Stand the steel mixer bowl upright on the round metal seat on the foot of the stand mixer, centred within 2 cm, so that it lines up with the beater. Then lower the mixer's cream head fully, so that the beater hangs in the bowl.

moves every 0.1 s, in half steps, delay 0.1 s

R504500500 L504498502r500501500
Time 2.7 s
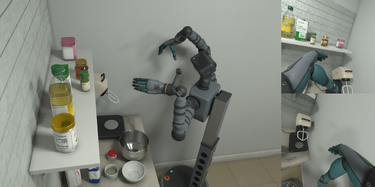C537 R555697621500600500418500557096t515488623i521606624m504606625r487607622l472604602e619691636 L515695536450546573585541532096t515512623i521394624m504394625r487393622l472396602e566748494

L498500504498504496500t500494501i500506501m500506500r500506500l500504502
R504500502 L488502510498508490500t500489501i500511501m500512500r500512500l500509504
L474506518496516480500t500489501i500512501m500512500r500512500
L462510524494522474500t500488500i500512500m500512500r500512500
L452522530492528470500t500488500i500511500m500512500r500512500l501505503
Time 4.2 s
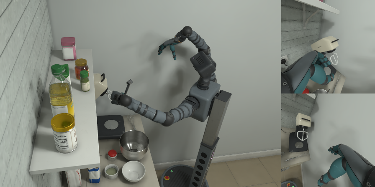C537 R555697621500600500418500557096t515488623i521606624m504606625r487607622l472604602e620690636 L484741555537565567588499452030t515476624i521431625m504430625r488429622l473428609e548736507

L504622494498526524500
L514620488496524530500
L526610484494522534500
L534598480492518534500e518634498
L540592476490514536500e530622504
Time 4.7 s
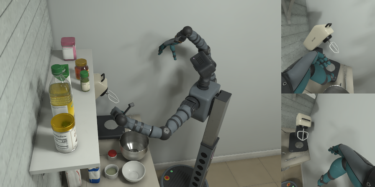C537 R555696621500600500418500557096t515488623i521606624m504606625r487607622l472604602e620690636 L487772550531577556573519434031t515476624i521430626m504430625r488429622l473428609e549765505

L554594465488512542500e552616504
L566592455486510550500e574614507
L574588449484508552500e588602511
L578580447482506552500
L581570445480504552500
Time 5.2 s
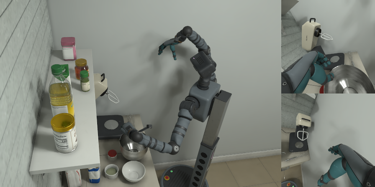C537 R555696621501600500418500557096t515488623i521606624m504606625r487607622l472604602e620690636 L503798537496590543554539425031t515476624i521430626m504430625r488429622l473428609e571796508

L582560447480504548500
L576548453482502542500
L562536461486500536500
L546524474490500526500
L530514484494502516500
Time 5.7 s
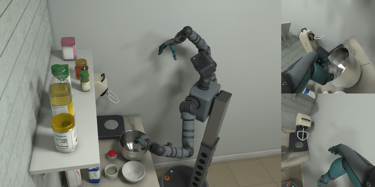C537 R555696621500600500418500557096t515488623i521606624m504606625r487607622l472604602e619691636 L520811524460587529537544418031t515476624i521430626m504430625r488429622l473428609e594808517

L514506494
R504500500
L502500502
hold
L504504502r500501500
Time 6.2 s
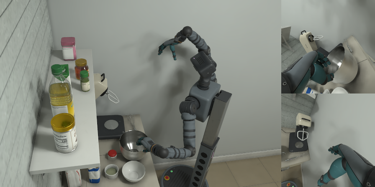C537 R555697621501600500418500557096t515488623i521606624m504606625r487607622l472604602e619691636 L521811523459587529536544418031t515476624i521430626m504430625r488429622l473428609e595809518

L504522504
L506544506
L504562506
L504570504t500496500i500505500m500504500r500504500l500503500
L504558500t500495500m500505500r500505500l500504500
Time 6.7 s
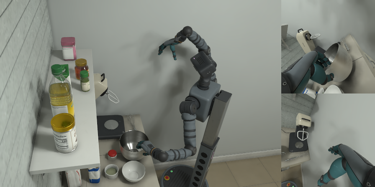C537 R555697621500600500418500557096t515488623i521606624m504606625r487607622l472604602e619691636 L521826525460587529536544418027t515474624i521433626m504432625r488432622l473429610e598812523

L502538500t500493499i500504499m500502499l500504500
L502518500t500501500i500501500m500501500r500501500l500501500
Lt500495499i500504499m500502500r500503500l500504500
L504500500t501485496i500510498m500505499r500506500l500507500
Lt502476492i499514496m500507498
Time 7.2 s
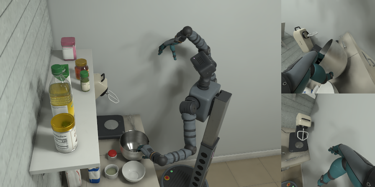C537 R555697621500600500418500557096t515488623i521606624m504606625r487607622l472604602e619691636 L521830525460587529536544418014t515467623i521438625m504436625r488437622l472435610e598812524

Lt504469485i499517493m500509496
Lt504469483i499515493m500508496l500504499
Lt504472485i500511496m500505498l501505499
L502492504t503471484i500513495m500504499r500502500
L502478502i500515495m500504500r500503500l501505499
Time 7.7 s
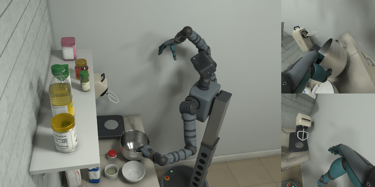C537 R555697621500600500418500557096t515488623i521606624m504606625r487607622l472604602e619691636 L521830524460588528537543417000t517459621i520445623m504445621r488441622l472437610e598812524

L502462502t503470484i500516494m500505499r500504500
L502444500
L504434500t503468483i499516494r500503500l501505499
L504440500i497514494m501504498r501506497l500505499
L504458502
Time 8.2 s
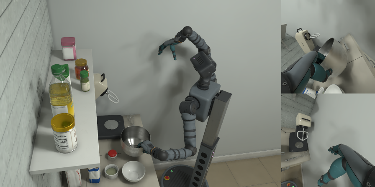C537 R555696621500600500418500557096t515488623i521606624m504606625r487607622l472604602e619690636 L521817524460588527536542417000t517460622i524447624m504447622r488444622l474438609e597810520

L502478500
hold
hold
L504496502
L502494508504496504500
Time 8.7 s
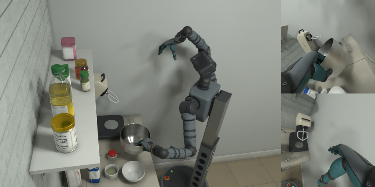C537 R555697621500600500418500557096t515488623i521606624m504606625r487607622l472604602e619690636 L521815524460588527537542417000t517460622i522446624m505447622r488445621l473439609e597809519

L494492528504490502500
L484488552502482502500
L475484576502476500500t501467481i497515493m500505497r500503499
L469484592502472500500
L463484598502472498500
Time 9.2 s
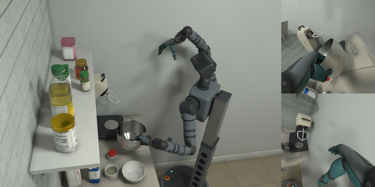C537 R555697621500600500418500557096t515488623i521606624m504606625r487607622l472604602e619690636 L515813540458589519552541425000t516460622i518446623m505448622r488445621l472439609e598814527

L461484598502472500500
L459486598502474500500e468516528
L459488598502474502500e460514532
L459490598502476504500e452512536
L459492600502476506500e450510550
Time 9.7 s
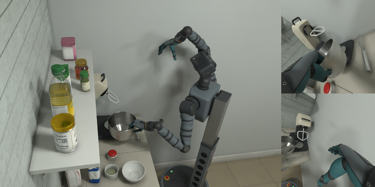C537 R555696621500600500418500557096t515488623i521606624m504606625r487607622l472604602e619691635 L503811566458591508570537439000t515460622i517447623m505448621r488445621l472439609e588818536

L459494600502476506500t503468482r500504499l501504499e447508555
L457498600502478506500e445504559
L457502598502478504500e440500553
L459506594502476504500e442494551
L465510588502478506500e450490546
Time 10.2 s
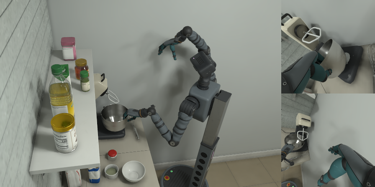C537 R555697621500600500418500557096t515488623i521606624m504606625r487607622l472604602e619691635 L491813593458591498582537456000t515460622i517447623m505448621r487446622l472440609e571819551

L471512574502482508500e464488544
L480514552500488506500e474490526
L488516530500494506500t502468482m500505497r501504498e480492504
L494518510e494498494
L500514500e504500494
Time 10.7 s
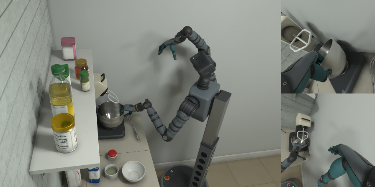C537 R555697621500600500418500557096t515488623i521606624m504606625r487607622l472604602e620691635 L485819606457590494585538464000t515460622i517447623m504448621r488446621l472440609e565817556

L504506498
L504502500
hold
hold
L502496500502500502500
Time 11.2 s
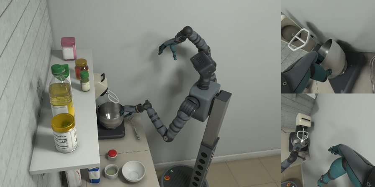C537 R555697621500600500418500557096t515488623i521606624m504606625r487607622l472604602e619691635 L486819606457590495585539464000t515460622i517447623m504448621r488446621l472440609e566818555

hold
hold
Lt501468483i503516493m501506497r500503499l500503499
hold
L502500500498500502500t500481492i502510496m500503498r500502499l500501500
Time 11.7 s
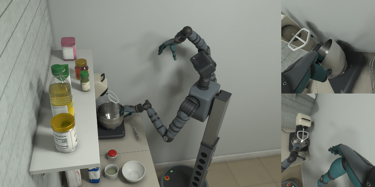C537 R555697621500600500418500557096t515488623i521606624m504606625r487607622l472604602e619691635 L486819606457590495585539464000t515460622i518446623m505448621r487446621l472440609e566818555

Lt500498500i499501500m499500500r501500500l501500500
Lt500501500i499499500m500499500r500499500l500499500
Lt500501500i499498500m500498500r500498500l500499500
Lt500501499m500498500r500498500l500498500
Lt500502499i499498500m499497500r500497500l500497500
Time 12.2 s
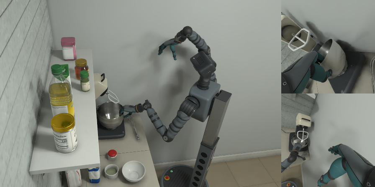C537 R555697621500600500418500557096t515488623i521606624m504606625r487607622l472604602e619691635 L485819606457590495585539464003t515463623i517444624m504446622r488444621l472438609e566817555

Lt500507500i500493500m500494501r500492500l500496500
Lt500508502i501491501m500493503r500492500l500495500
Lt500506502i504490501m500493503
hold
L504490500t500504501i503496501m500494501r500496500l500497500
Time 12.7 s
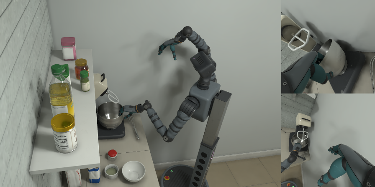C537 R555697621500600500418500557096t515488623i521606624m504606625r487607622l472604602e619691635 L485819606457590495585539464021t515471624i520433625m504437625r488435621l472433609e566818555

L504472500498498500500i501500501l500497500
L504452498
L508438498i500501500
L516426498502498508500
L530418500506494518500
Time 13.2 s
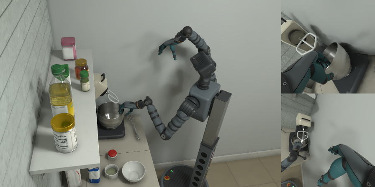C537 R555697621500600500418500557096t515488623i521606624m504606625r487607622l472604602e619691635 L487806605455589494585541465027t515474625i521432626m504432625r488432621l473430609e561816559

L536412504510492526500t500504500i500496500m500496500r500496500l500496500
L530404506512490528500e482490518
L516400508512490526500e456476516
L500400510510490522500e446466529
L488400510510490518500e448460544
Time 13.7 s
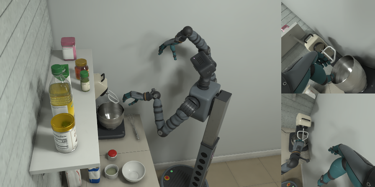C537 R555697621500600500418500557096t515488623i521606624m504606625r487607622l472604602e619691635 L491780607435576498575563478034t515478625i521429626m504428625r488428622l473426609e554811565

L480400512512492516500
L474402514510492514500e446446545
L466404512510490512500e438434531
L458406510510490508500e444428529
L452410510510492506500e456428534
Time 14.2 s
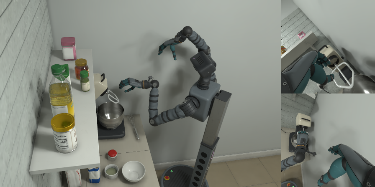C537 R555697621500600500418500557096t515488623i521606624m504606625r487607622l472604602e619691635 L482753610428569498569572491035t515478625i521429626m504428625r488428622l473426609e539795576

L448412510510492504500e464426534
L442416511510490502500e460416518
L438422507510488498500e464414512
L436432501510488496500e476418518
L444446501508490494500
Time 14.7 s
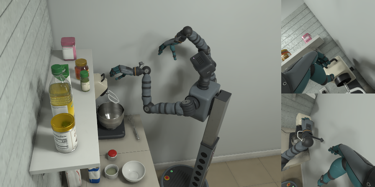C537 R555697621500600500418500557096t515488623i521606624m504606625r487607622l472604602e619690635 L464731612429570497570571505035t515478625i521428626m504428625r488428622l473426609e529772583

L458464498506492494500
L474480498504494496500
hold
hold
hold
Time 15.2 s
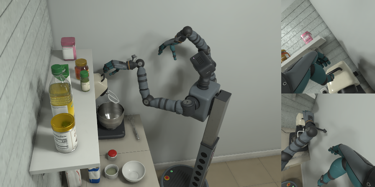C537 R555696621500600500418500557096t515488623i521606624m504606625r487607622l472604602e620690635 L458726611432573496572568511035t515478625i521428626m504428625r488428622l473426609e529764585

hold
hold
L506498502
hold
hold
hold
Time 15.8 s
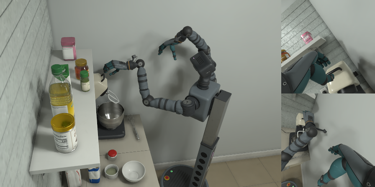C537 R555697621500600500418500557096t515488623i521606624m504606625r487607622l472604602e620690635 L458726612431573496572568511035t515478625i521428626m504428625r488428622l473426609e529764585

L494508500t500496500i500501500r500502500l500502500
L484520498t501491498i500504499m500502499
L476528498t500496500i500502500m500501500
L474528498t500498500i500503500m500503500r500502500l500502500
L480526498t499499501i500504501m500504501r500505500l500505500
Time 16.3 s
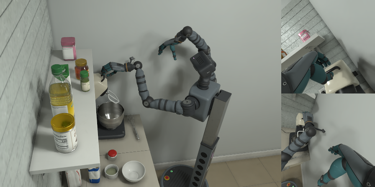C537 R555697621500600500418500557096t515488623i521606624m504606625r487607622l472604602e620690635 L452732611432573496572568510027t515473624i521431625m504430625r488430621l473428609e528767583

L486520500500502500500i500504500m500505500
L494510500t500498500i500502500m500501500
Lt501491498i500505499m500502499
Lt500500499i500501500m500501500
Lt500499500i500503500m500503500r500502500l500503500
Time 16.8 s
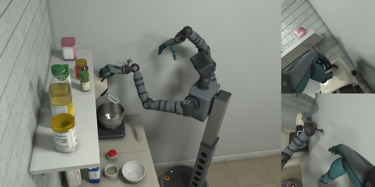C537 R555697621500600500418500557096t515488623i521606624m504606625r487607622l472604602e620690635 L450735611432573497572568510016t515467623i521437625m504434625r488435621l473432609e528768582

Lt500499501i500504500m500504500r500505500l500505500
Lt500498501i500505500m500505500l500505500
Lt500496500i500505500m500505500r500505500l500505500
Lt500496500i500505500m500505500r500505500l500505500
Lt500495500i500505500m500505500r500505500l500505500
